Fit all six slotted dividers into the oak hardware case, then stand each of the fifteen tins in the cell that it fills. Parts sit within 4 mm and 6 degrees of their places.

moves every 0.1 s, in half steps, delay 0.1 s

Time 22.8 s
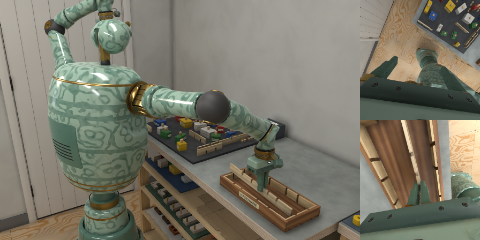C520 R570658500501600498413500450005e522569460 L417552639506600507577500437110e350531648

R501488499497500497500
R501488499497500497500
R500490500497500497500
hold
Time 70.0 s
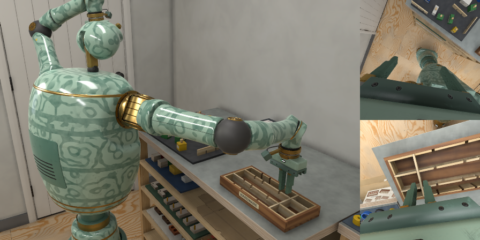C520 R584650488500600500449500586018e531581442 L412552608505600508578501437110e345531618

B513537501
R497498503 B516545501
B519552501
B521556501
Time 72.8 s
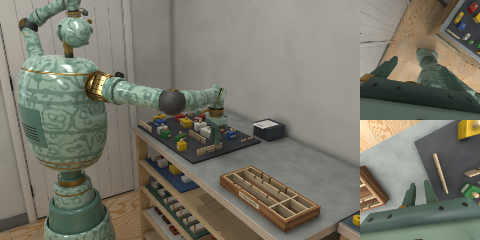C520 R533648588500600500473500596022e495588528 L367552682505600507578500438110e300531690

R445498618501538499500
R439498613501538499500
R435498609500538500500
R430500607500538500500e520510584
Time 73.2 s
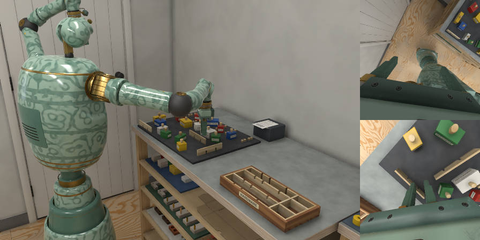C520 R522648610500600500497500600022e501594544 L367552682505600507578500438110e300531690

R425500605501538499500e514510584
R422498599501538499500e509510587
R414498595501538501500
R411498592501538501500
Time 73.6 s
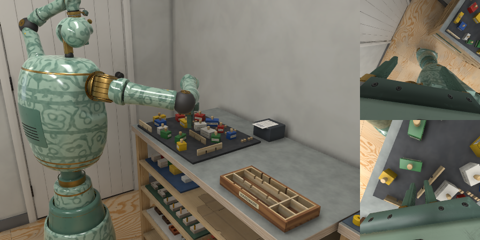C520 R503648635500600500530500596022e503595564 L367552682505600508578500438110e300531690

R407498588501538499500
R404498586501538499500
R400498579501538501500
R395498575501538501500
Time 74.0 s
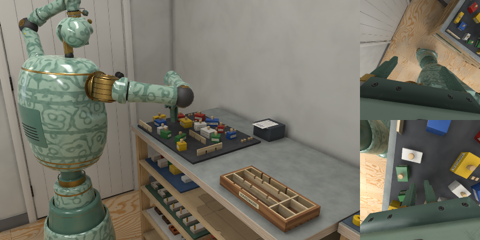C520 R482648654500600499556500583022e500595585 L367552682505600507578500438110e300531690

R395500569503538500500
R393500562503538500500
R399500553501534501500
R411502543501530501500
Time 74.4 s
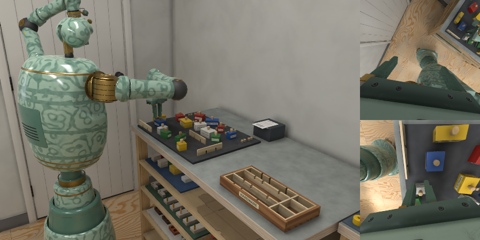C520 R461648667500600500575500566022e492592605 L367552682505600507578500438110e300531690

R433506528503522500500
R457508517503514500500
R479506508
hold
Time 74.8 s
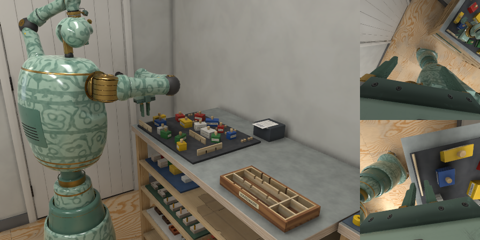C520 R448650673501600500584499555022e487592612 L367552682505600507578500438110e300531690

R499500499
R499500499500500500500
hold
R501500499
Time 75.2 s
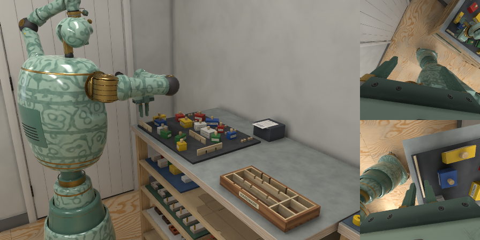C520 R448650673500600500584499555022e486592612 L367552682505600507578500438110e300531690

R504512496499502501500
R504524493
R503530494500502500500
R501532496
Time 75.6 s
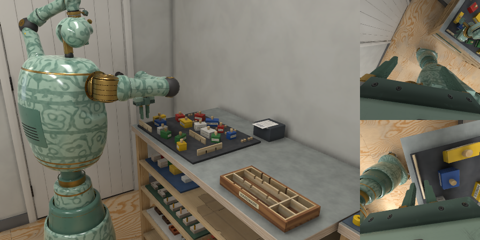C520 R449656672500600500585500553022e487595611 L367552682505600507578500438110e300531690

R500540497
R499544499
R499532499
R499514499
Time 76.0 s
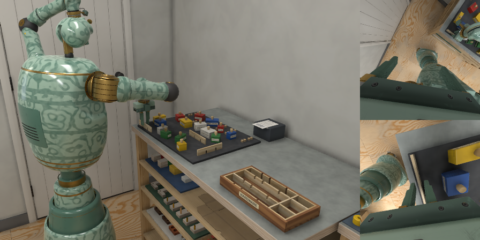C520 R449663672500600500585500553022e486600611 L367552682505600507578500438110e300531690

hold
hold
R500500500500500500478
hold
hold
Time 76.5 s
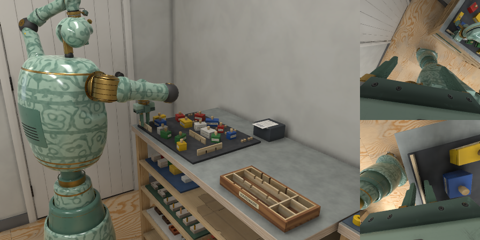C520 R449664672500600500585500553005e486601611 L367552682505600507578500438110e300531690

hold
R499496499
R499486499
R500472500
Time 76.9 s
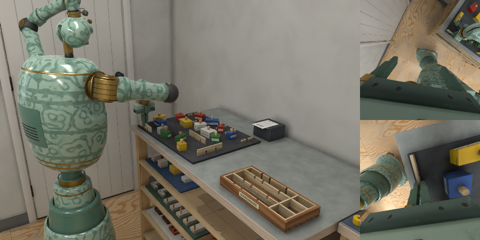C520 R449663672500600500585500553005e486600611 L367552682505600507578500438110e300531690

R500448500
R500432500
R501436499
R500454500
